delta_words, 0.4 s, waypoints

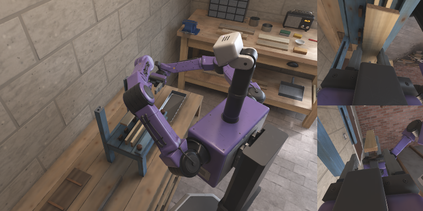R -47 836 1004, -42 0 -91, 91 0 -42, 65. L -101 833 883, -16 93 -35, 91 0 -42, 39. Base. Camera 1196, 0 69 72, 100 0 0

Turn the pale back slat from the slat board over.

R left 21 down 2 near 50 tipaway 0 close 1 L right 1 up 1 close 10 B500500500
